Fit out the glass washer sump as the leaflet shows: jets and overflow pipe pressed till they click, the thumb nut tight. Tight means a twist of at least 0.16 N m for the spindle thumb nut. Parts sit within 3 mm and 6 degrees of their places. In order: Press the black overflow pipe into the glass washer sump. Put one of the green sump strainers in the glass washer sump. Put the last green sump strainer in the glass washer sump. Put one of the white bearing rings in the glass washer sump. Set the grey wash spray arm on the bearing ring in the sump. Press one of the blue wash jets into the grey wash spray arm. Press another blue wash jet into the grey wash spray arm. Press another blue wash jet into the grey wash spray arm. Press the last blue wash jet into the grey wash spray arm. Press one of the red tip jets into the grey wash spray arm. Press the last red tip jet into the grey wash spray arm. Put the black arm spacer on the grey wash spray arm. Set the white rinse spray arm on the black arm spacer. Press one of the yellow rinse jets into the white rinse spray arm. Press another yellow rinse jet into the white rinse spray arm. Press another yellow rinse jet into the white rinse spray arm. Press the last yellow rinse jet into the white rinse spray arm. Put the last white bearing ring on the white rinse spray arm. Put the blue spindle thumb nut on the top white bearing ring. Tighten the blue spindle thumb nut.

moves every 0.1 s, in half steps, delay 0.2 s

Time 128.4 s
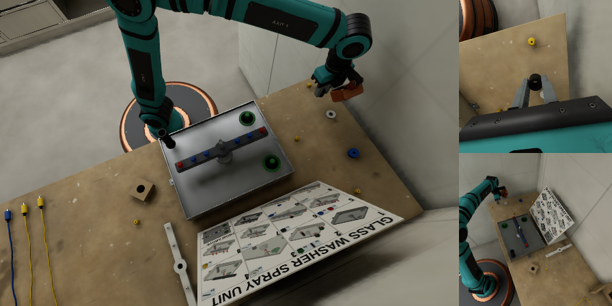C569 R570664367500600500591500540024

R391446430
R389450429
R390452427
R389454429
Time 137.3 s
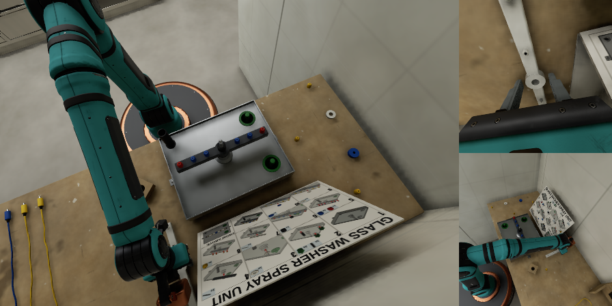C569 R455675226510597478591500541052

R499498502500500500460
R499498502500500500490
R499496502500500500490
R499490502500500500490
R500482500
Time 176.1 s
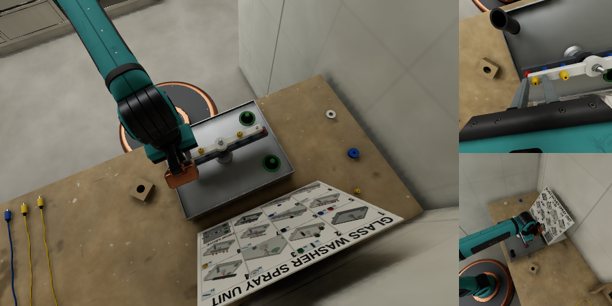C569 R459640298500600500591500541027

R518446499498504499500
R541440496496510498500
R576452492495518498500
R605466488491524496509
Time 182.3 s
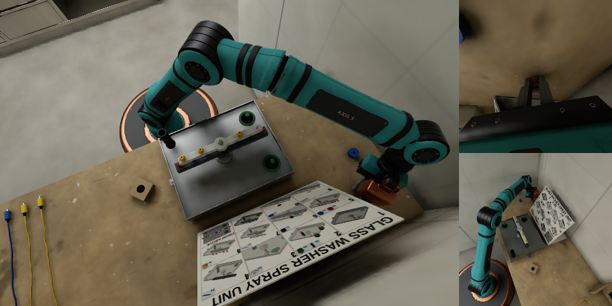C569 R591675281477592469581500441015

R497468500
R497478500
hold
hold
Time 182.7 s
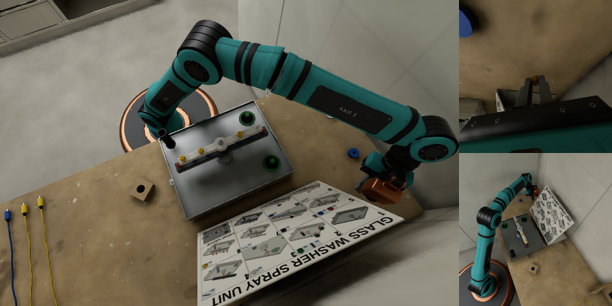C569 R591669281477592469581500441015

hold
R494482505
R486468508
R472446516
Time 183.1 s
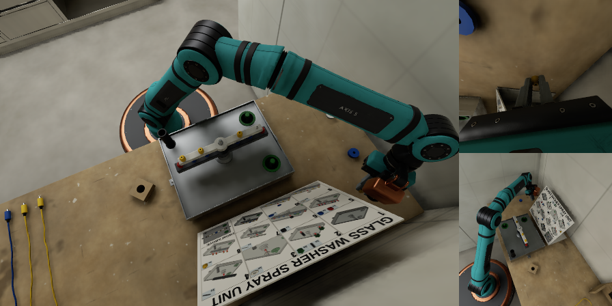C569 R591668281477592469581500441015

R456432522499498498500
R437420533
R419418541500496500500
R403428550500496500500
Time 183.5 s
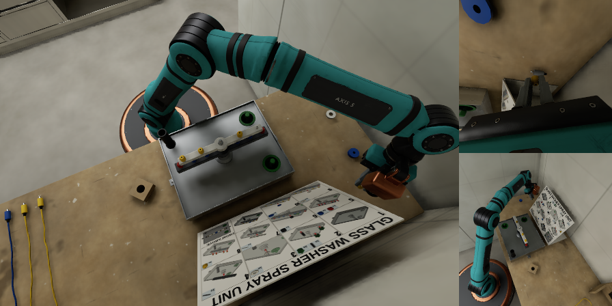C569 R586660284477592468581500442015

R393440553501494502500
R386452557
R385458559500494500500
R383462559
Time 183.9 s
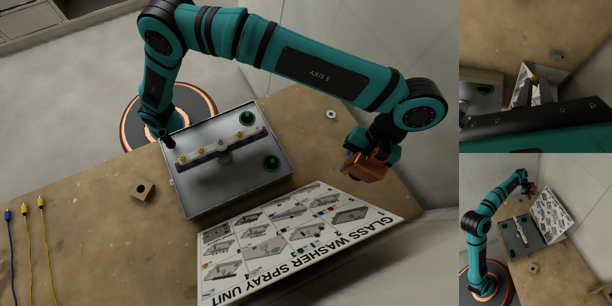C569 R571648292478592467583500444015

R384462560500494500500
R383462559
R384464560501494502500
R384464560
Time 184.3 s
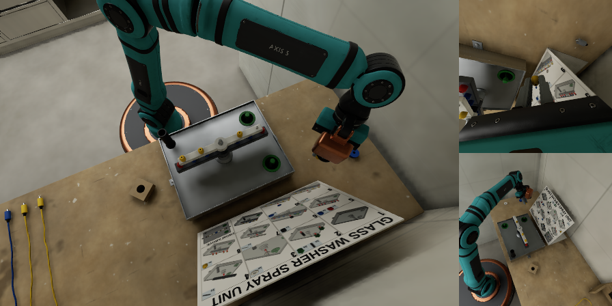C569 R551642301479592466585499447015

R382464561502494499500
R385464560502494499500
R386466559
R398474552501496502500
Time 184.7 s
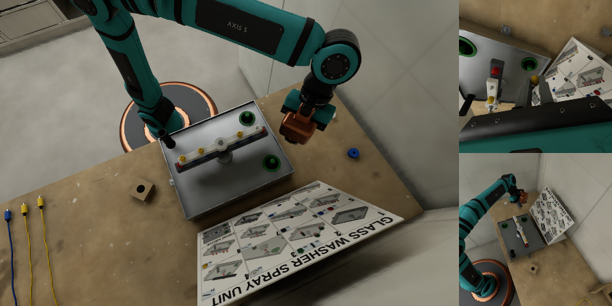C569 R532637311481592466586500449015

R412482543501496502500
R435494532
R457504522
R477506512
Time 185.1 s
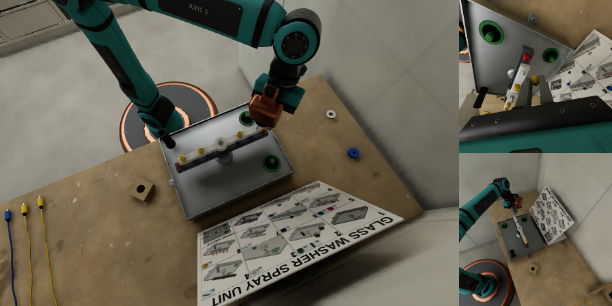C569 R516633320481592466588500452015

hold
hold
hold
hold
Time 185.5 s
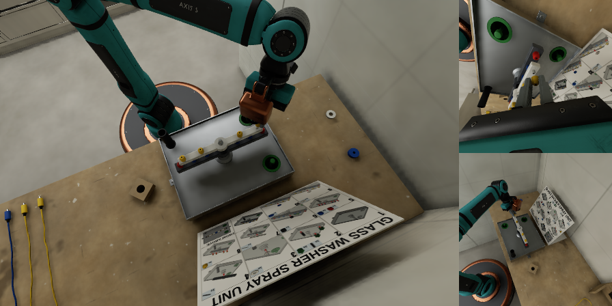C569 R512634321481592466588500452015

hold
hold
R496498502
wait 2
R496504502
R496510500
R496514500
R496516502
R496518502
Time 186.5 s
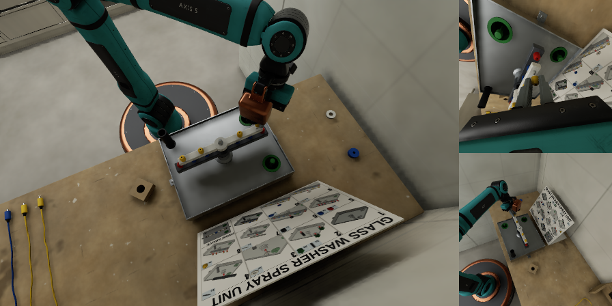C569 R512635322481592466588500452015

R496522502
R498528501
R498532501
R498524501
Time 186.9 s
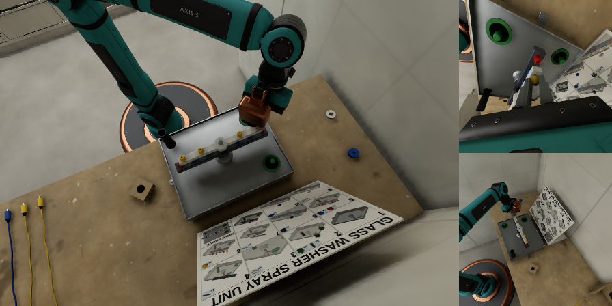C569 R512638322481592466588500452015

R496510502
R496488500
R497474499
R497472499
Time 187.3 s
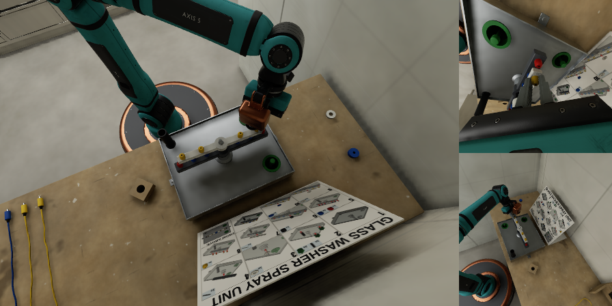C569 R512642322481592466588500452015

hold
hold
hold
hold
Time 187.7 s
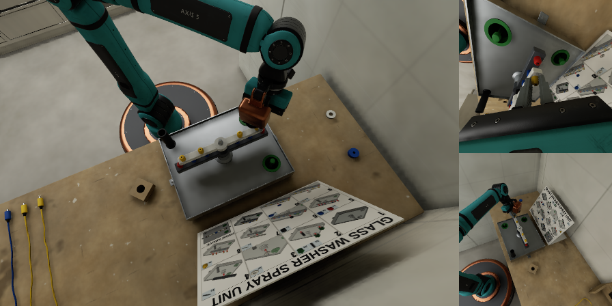C569 R512639321481592466588500452015

R496500502
R496502502499500498515
R498502501499500498512
hold
R498498501
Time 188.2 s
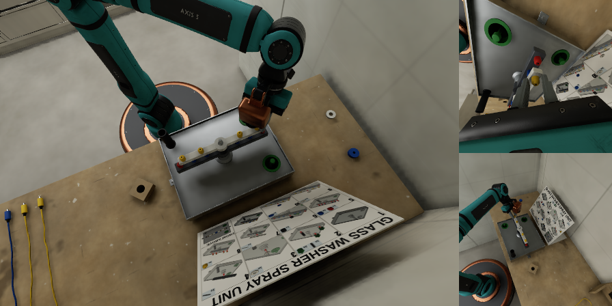C569 R511639321481592466588500452030

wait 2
R498496501504486498500
R498494501510474497500
R496492502513464495500
R496494502517462494500
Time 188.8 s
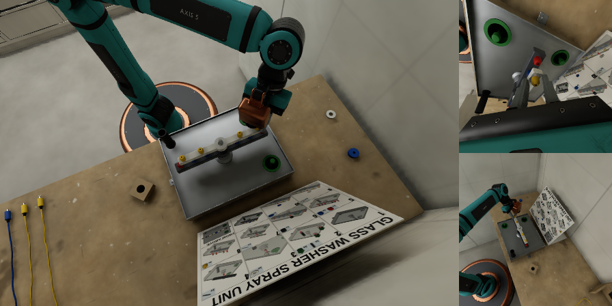C569 R512640321482592466589500454027

R498496501517462493500
R498496501517462494500
R499496502515462496500
R498498502516460497500
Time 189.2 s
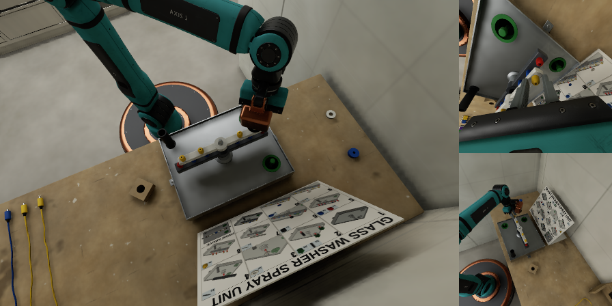C569 R512639321491596472596501473027

R498500502516460497500
R498500502518460498500
R498500502518462499500
R498500502518462502500
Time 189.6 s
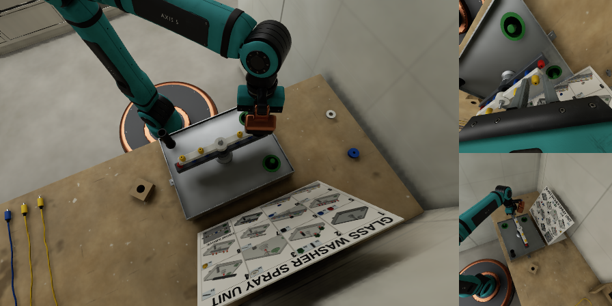C569 R512639321499598480600500496027

R498498502516462503500
R498498502516462504500
R498496502516462503500
R498498501516464504500
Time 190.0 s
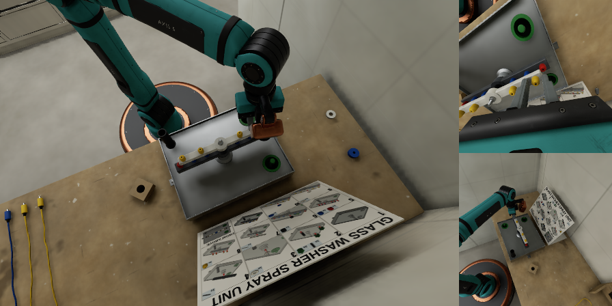C569 R512639322501599490598500519027

R497498501511474504500
hold
hold
hold
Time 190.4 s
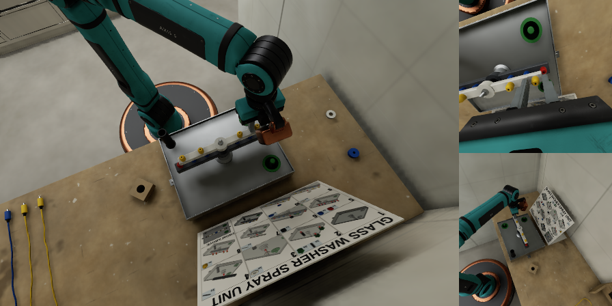C569 R512639322500600499592500538027

hold
hold
R497498501500500500473
hold
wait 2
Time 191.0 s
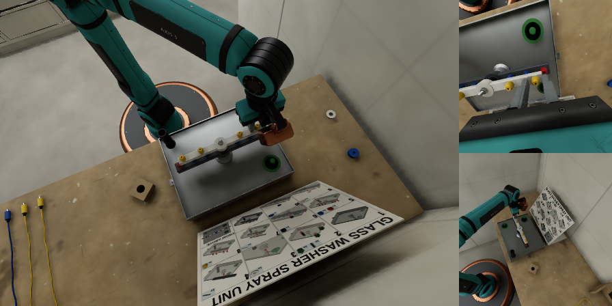C569 R512639322500600500592500540026

hold
R497502501
R497510501
R497520501
R497526501
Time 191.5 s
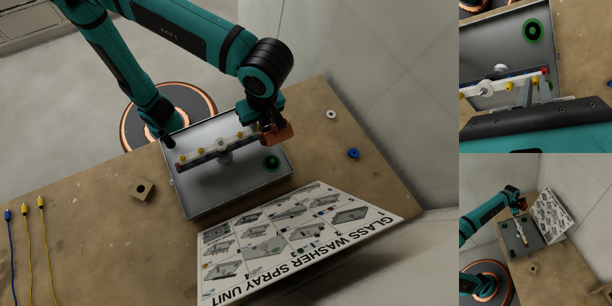C569 R512640322500600500592500540015

R496520500
R496510500
R496488500
R496472500
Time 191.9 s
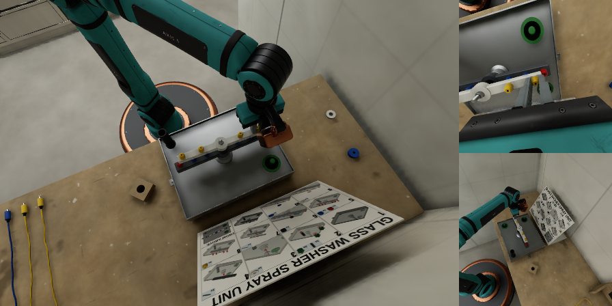C569 R512643322500600500591500540015

R496470500
hold
hold
hold
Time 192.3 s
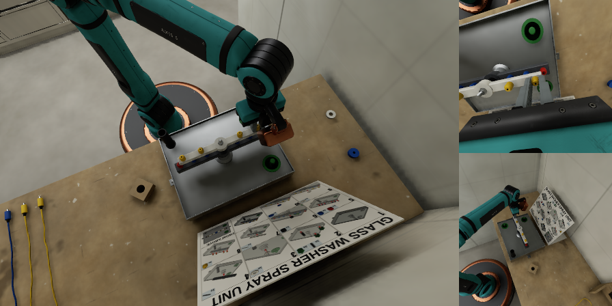C569 R512640322500600500591500540015

hold
hold
R496498500500500500515
R496498500500500500512
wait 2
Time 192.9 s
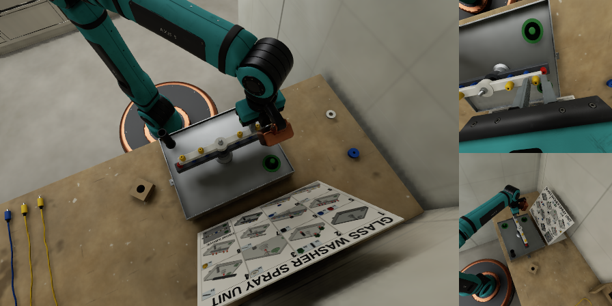C569 R512639322500600500592499540030

hold
hold
R498482504
R502464505
R516450509
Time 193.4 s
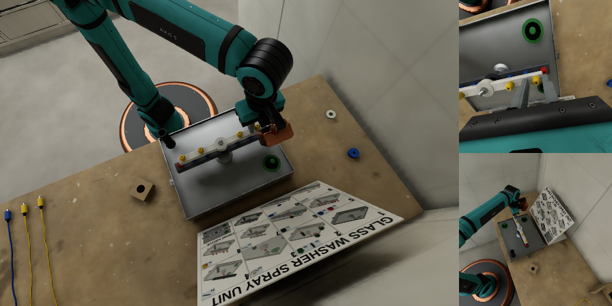C569 R512639322500600500592500540027

R534448517
R560468527
R580494537500500500527
R598526545
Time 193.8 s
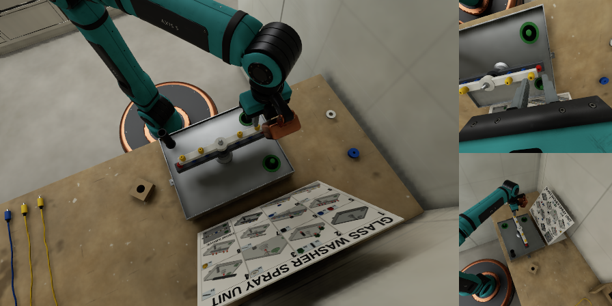C569 R515632323500600500592500540027

R607548549
R611562551
R610570553
R611574551
